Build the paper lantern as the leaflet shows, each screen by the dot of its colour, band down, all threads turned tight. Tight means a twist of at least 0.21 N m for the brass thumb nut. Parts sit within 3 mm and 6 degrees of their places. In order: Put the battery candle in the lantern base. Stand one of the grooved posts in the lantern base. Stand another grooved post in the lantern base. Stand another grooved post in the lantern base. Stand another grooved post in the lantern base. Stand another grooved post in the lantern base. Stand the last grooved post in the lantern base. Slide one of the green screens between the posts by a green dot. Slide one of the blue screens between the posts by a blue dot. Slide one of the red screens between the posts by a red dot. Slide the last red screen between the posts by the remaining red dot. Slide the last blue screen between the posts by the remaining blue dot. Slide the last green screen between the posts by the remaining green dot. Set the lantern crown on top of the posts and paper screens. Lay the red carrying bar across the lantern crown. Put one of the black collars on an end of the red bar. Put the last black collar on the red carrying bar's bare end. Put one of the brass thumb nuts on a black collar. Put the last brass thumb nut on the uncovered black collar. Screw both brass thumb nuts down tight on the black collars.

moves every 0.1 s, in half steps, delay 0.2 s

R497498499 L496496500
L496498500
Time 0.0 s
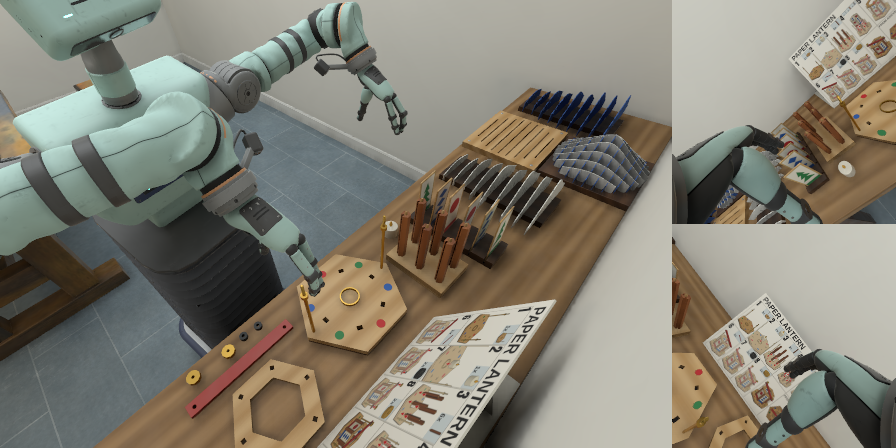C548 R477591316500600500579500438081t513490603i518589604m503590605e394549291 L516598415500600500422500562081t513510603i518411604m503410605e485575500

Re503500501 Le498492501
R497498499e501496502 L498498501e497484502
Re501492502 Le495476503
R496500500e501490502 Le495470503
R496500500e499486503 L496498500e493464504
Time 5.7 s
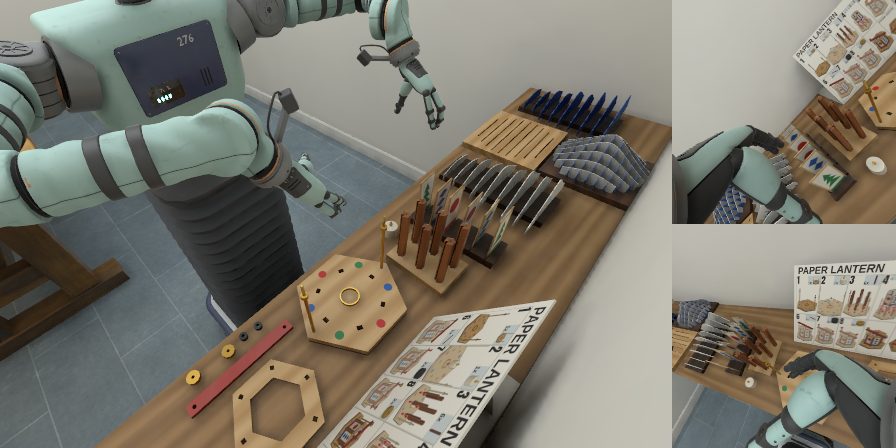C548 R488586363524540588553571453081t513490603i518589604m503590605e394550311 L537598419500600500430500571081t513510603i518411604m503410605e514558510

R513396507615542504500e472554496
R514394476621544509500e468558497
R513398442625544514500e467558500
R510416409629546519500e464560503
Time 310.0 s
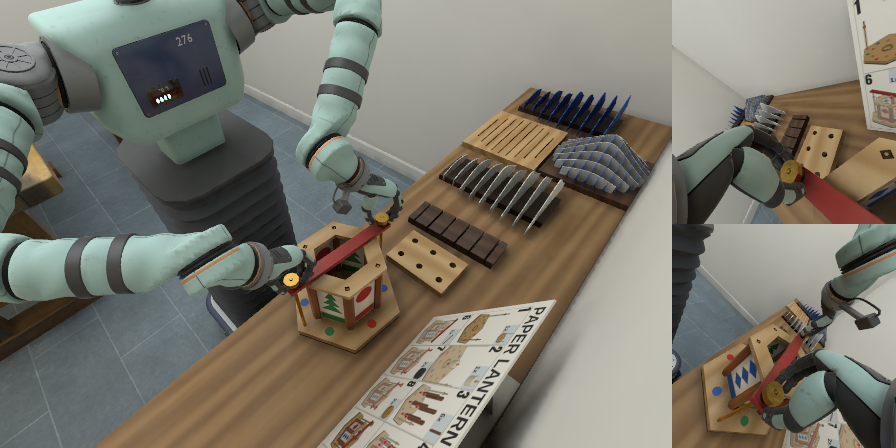C548 R472621330503600502576497565026t513519604i520558606m505558605e383566310 L514621365500600500405501470025t513480604i520443605m505442605e506531414

Rt500504500m500496500 Lt500501500i500499500m500505500
Rt500499500m500496500 Lt501488497i499507498m500504498
Rm500496500 Lt502478493i499513497m500508496
Rt500501500i500498500m501500500 Lt502474490i498514495m499511494
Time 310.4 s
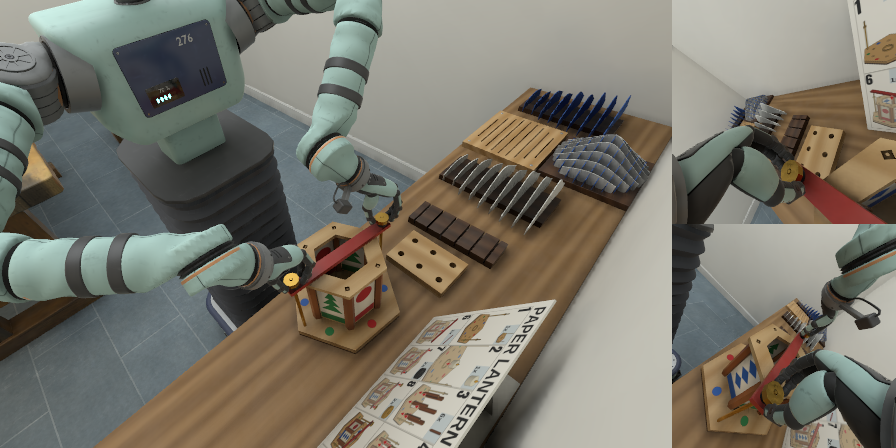C548 R472621330503600502576497565021t513522605i520559606m505553605e383566310 L514621365501600501405501470022t513479605i520444605m505445606e506531414

Rt501512497i499494498m500496498 Lt503478493i498512497m499510496
Rt501517496i499492498m500494497 Li498512496
Rt501517495i499492498m499493497
Rt502518494i499491498m499492497 L500496503t504478492
Rt503521493i498489497m499491496
Rt503521492
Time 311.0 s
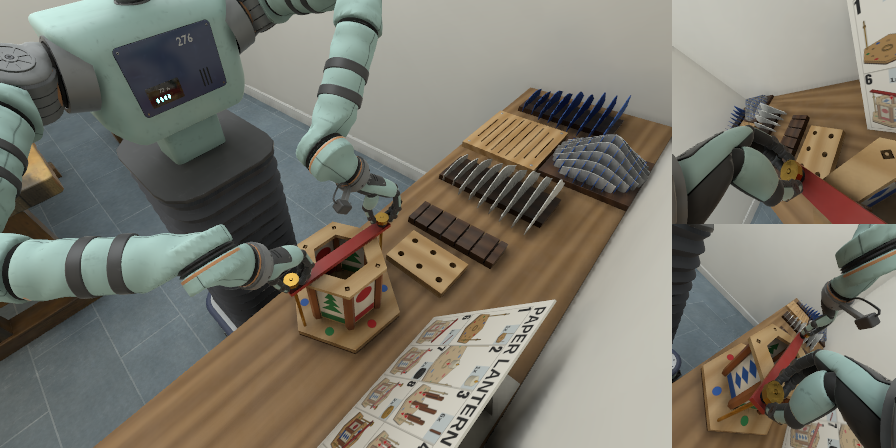C548 R472621329502600502576497565017t512525604i520557605m505551605e383566310 L514621365500600501404501470019t512477604i520445605m505446605e506531414

Rt503523491i498486496
Rt502519493i499489497m500495498
Rt501506498i500496499m500498499
Rt500499500i500501500m500501500
Rt500498500i499501500m500502500
Rt500498500i499502500m500502500
Rt500498500i500503500m500503500
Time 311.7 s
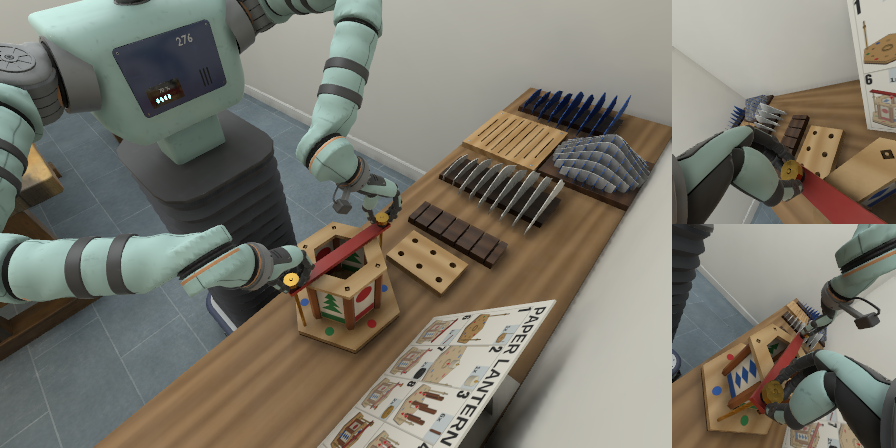C548 R472621329503600502576497565018t512523604i520559605m504549604e383566310 L514621365500600500404501470019t512477604i520445605m504445605e506531414

Rt500495500i500506500m500509501
Rt500491500i500507500m501516501
Ri500504500m501515501
Rt500495500i500501500m501508501
Ri500499500m500501500
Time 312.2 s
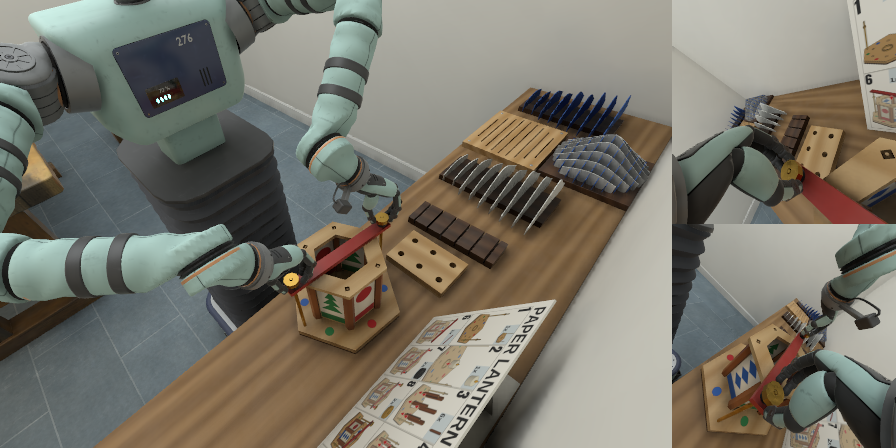C548 R472621330503600502576497565034t512517604i520566605m505561605e383566310 L514621365500600500404501470019t512477604i520445605m504446605e506531414

Rm500499500
R498498504m500499500
R495498509
R491496512
R495496509
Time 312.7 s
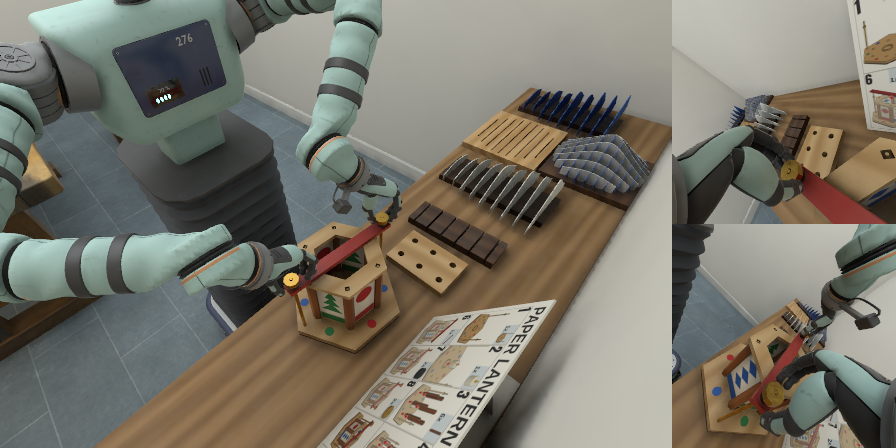C548 R472621330503600501576497565039t512513604i520565605m505565605e383566310 L514621365500600500404501470019t512477604i520445605m504446605e506531414

hold
hold
R500498503498500501500
hold
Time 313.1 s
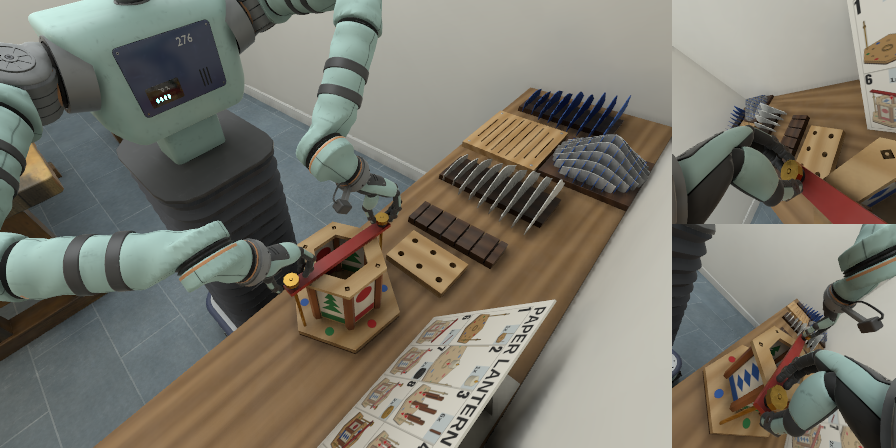C548 R471621331503600502576497565039t512513604i520565605m505565605e382566310 L514621365500600500404501470019t512477604i520445605m504446605e506531414

hold
Rt500502500i500497500m500498500
Rt500505500i500495500m500495500
Ri500495500
Rt500504500i500495500m500495500
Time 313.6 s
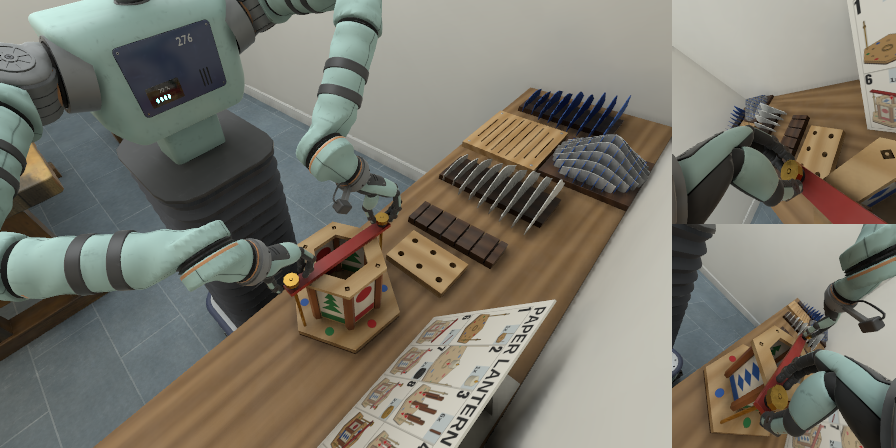C548 R471621331502600501576498565035t512515604i520563605m505563605e382566310 L514621365500600500404501470019t512477604i520445605m504446605e506531414

Rt500504500i500495500m500495500
Ri500495500m500495500
Rt500504500i500495500m500495500 Lt505478492i498513496
Rt500504500i500495500m500495500
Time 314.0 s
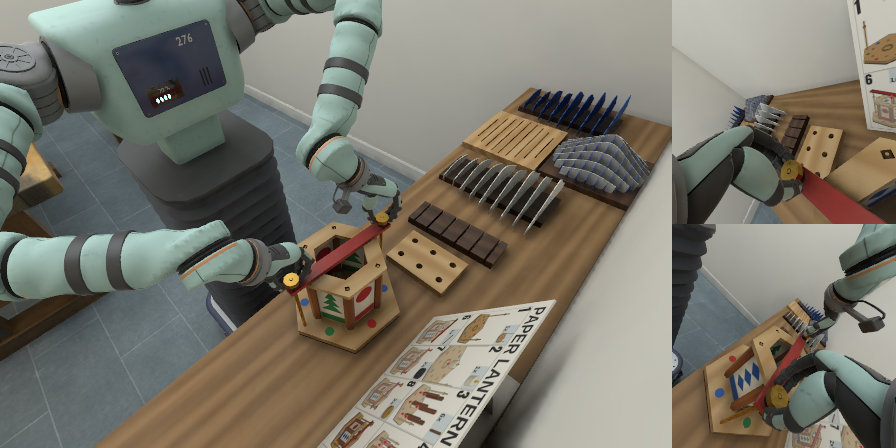C548 R471621331502600501576498565025t512520604i520557605m505557605e382566310 L514621365500600500404501470019t512477604i520445605m504446605e506531414

Rt501505499i499497499m500498499
Rt502517495i499492497m500493497 Lt505475490i498515495m500511495
Rt503528490i498487495m499488494 Lt505472488i497516494m500512494
Rt504530487i498485494m499486493 Lt506470487i497518494m500514494
Rt504530487i497483494m499485493
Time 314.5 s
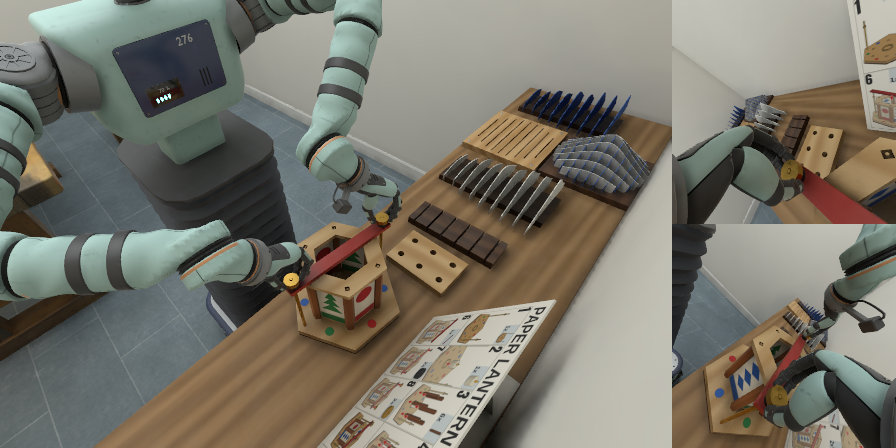C548 R471621331502600501576498565020t512522604i520554605m505555605e382566310 L514621365500600501404501470019t513476604i520445605m505446605e506531414

Rm500485494
Rt505529488 Li498518493
R500496503500502500500
hold
hold
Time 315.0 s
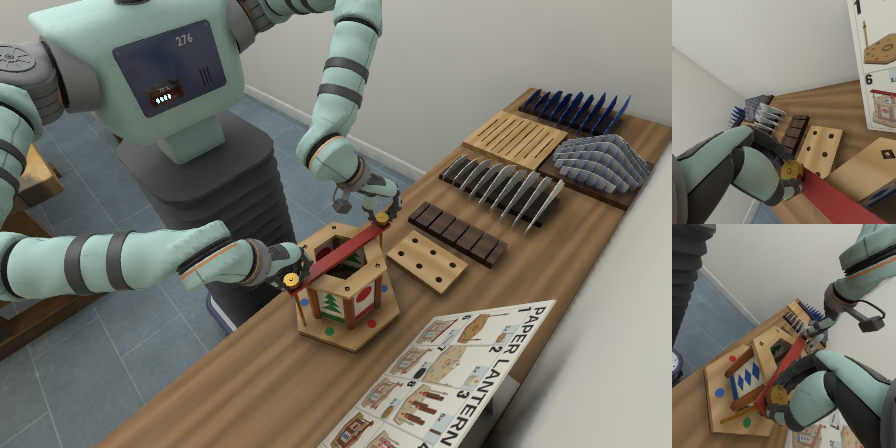C548 R471621331502600501576498564019t511523604i520554605m505554605e382566310 L514621365500600500404501470018t513477604i520445605m505446605e506531414

hold
hold
R500496503
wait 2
L498496501500530500500
L498496501500562500500
L500498503498574501500
L498496501498570501500t501470487m500512494
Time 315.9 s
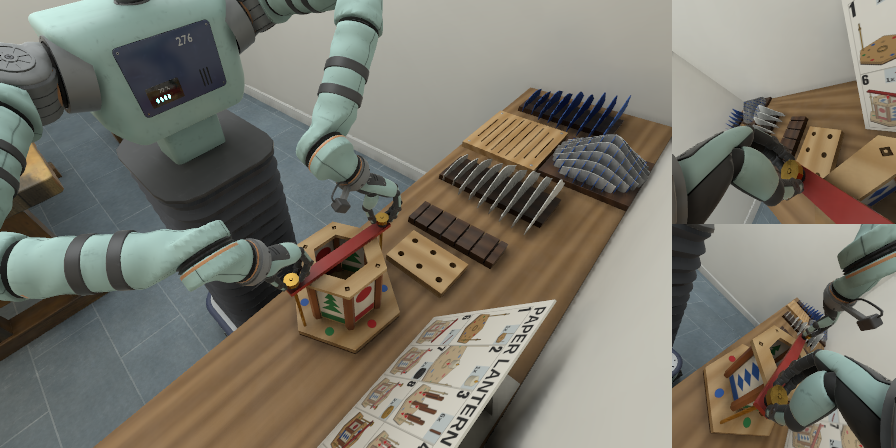C548 R471621331502600501577498564019t511523604i520554605m505554605e382566310 L514621365501600501401501486018t515476604i520444606m505447605e509530418

Rt506530487 L496496501500544500500
R500496503
Lt498471487i498520493m500510495
hold
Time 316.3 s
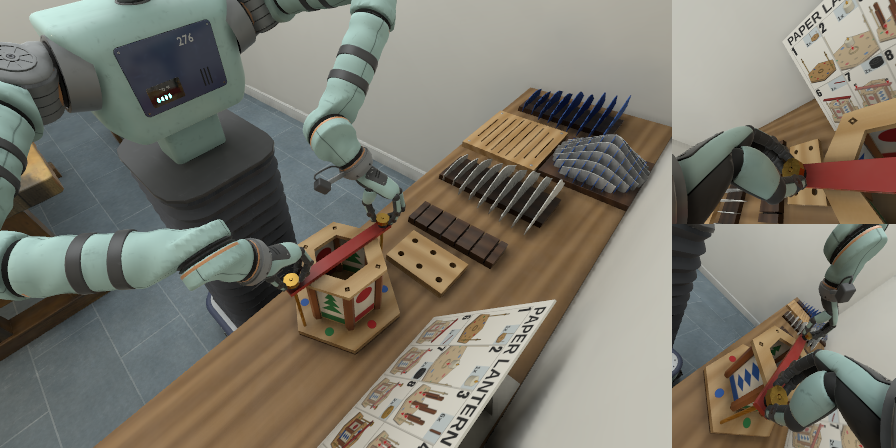C548 R471621331502600501577498564019t511522604i520553605m505553605e382566310 L514621366501600500403501524017t518476604i520444606m505448604e514531425

Lt498478491i498515495m500508496
Lt499492498i498505499m500503499
Lt501501500i499500500m499500500
Lt501501500i500499500m500499500
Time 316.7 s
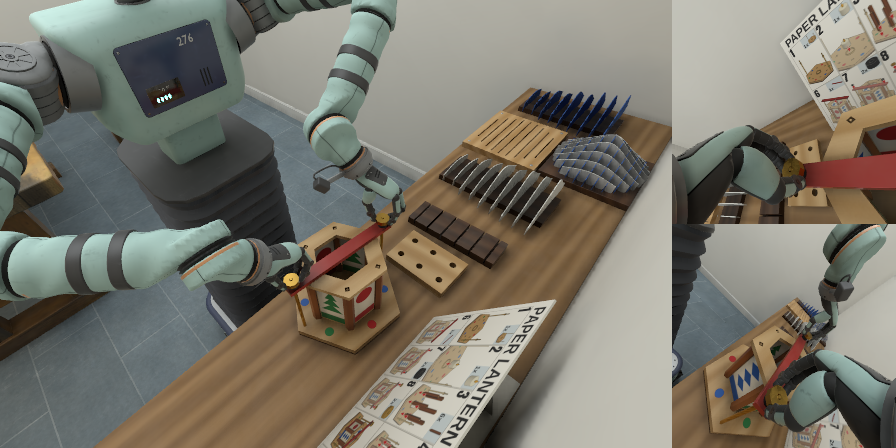C548 R471621331502600501577498564019t512522604i520553605m505553605e382566310 L514621366501600500403501525018t517476604i520443606m506447605e515531425

Lt500502500i500499500
Lt500502500i500498500m500499500
Lt499506500i500495500m500495500
Lt497509500i500491499m500489500
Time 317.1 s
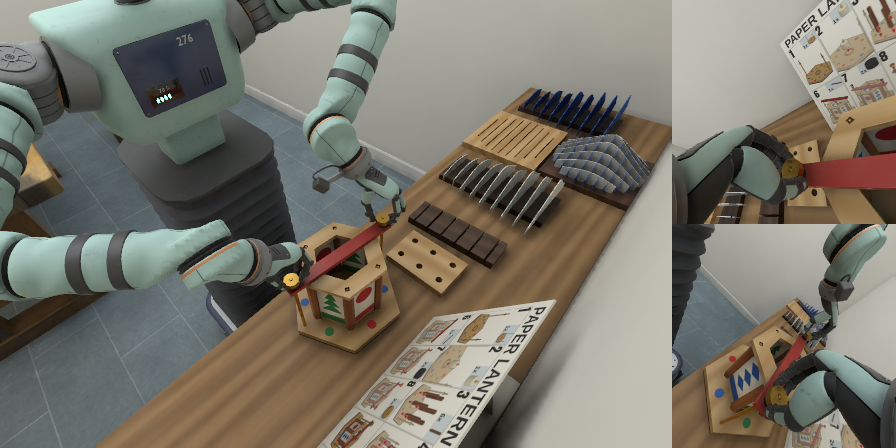C548 R471621331502600501577498564019t512522604i520553605m505553605e382566310 L514621365501600500403501525023t518478604i520440606m505444605e515531425

Lt496507500i500495499m501489499
R500496503500500500500 Lt496504500i500498499m500493499
Li500501500m500499500
hold
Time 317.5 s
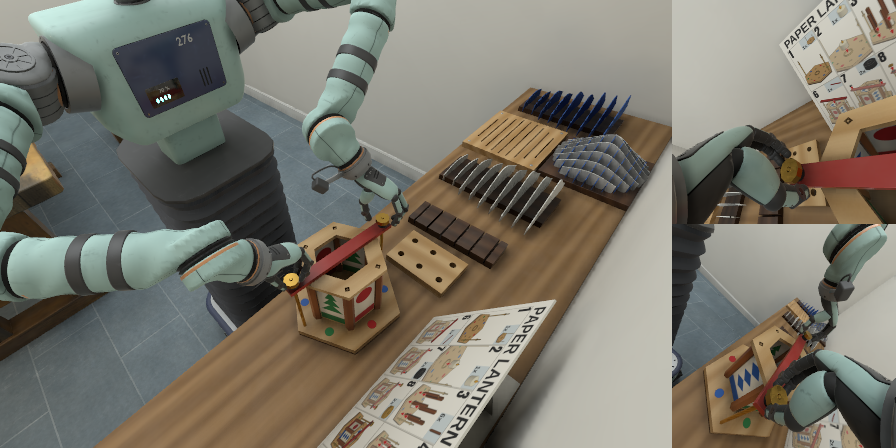C548 R471621331502600501576498564019t512522604i520553605m505553605e382566310 L514621365501600500403500525040t514486604i520434605m505433605e515531425

hold
L499498498
L499496496500496500500
L498496497500480500500
L498496501500462500500
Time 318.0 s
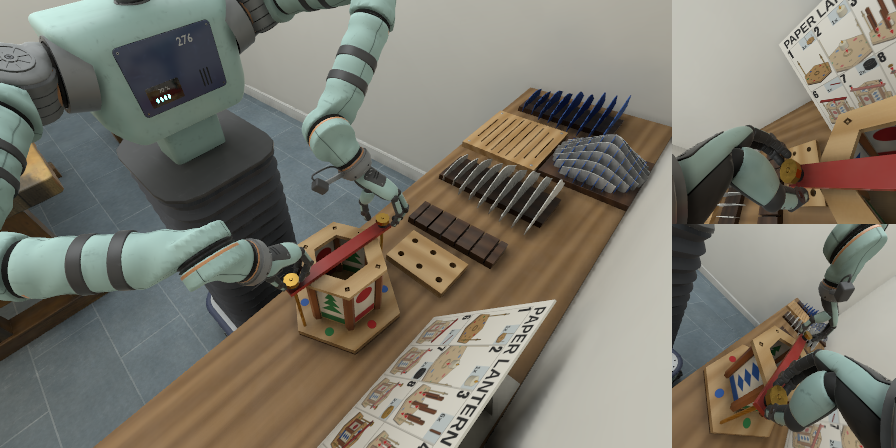C548 R471621331502600501576498564019t512522604i520553605m505553605e383566310 L514621364500600500403500524039t513487604i520435605m505434605e514531424

L500498503500452500500
L500498503500450500500
L498496501500452500500
L498496501499456498500
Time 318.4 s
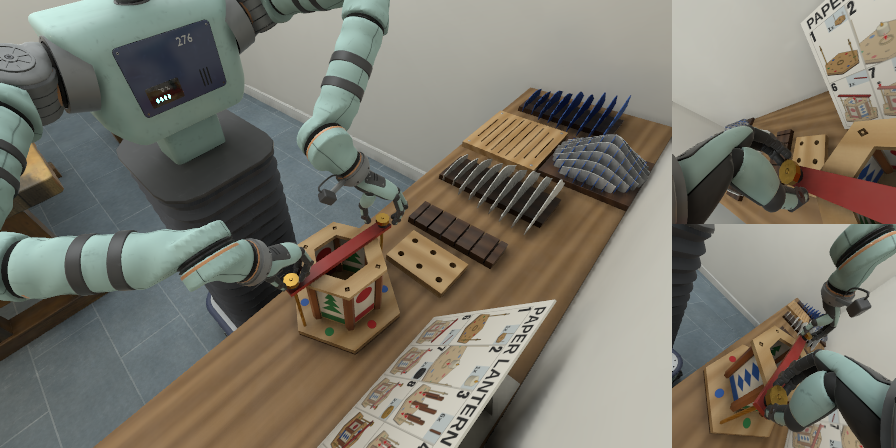C548 R471621331502600501576498564019t512522604i520553605m505553605e383566310 L514621364500600500400500491039t513487604i520435605m505434605e509531418

L500498503499472498500
hold
hold
Lt499497500i500503500m500502500
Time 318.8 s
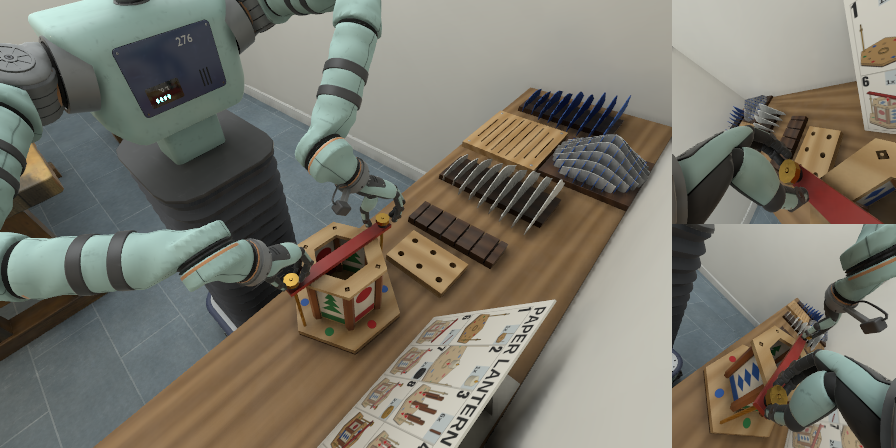C548 R471621331502600501576498564019t512522604i520553605m505553605e383566310 L514621364500600500405500470039t513487604i520435605m505434605e506531414

Lt499495500i500505500m500505500
Li500505500
Lt500496500i500505500m500505500
Lt500496500i500505500m500505500
Lt500496500i500505500
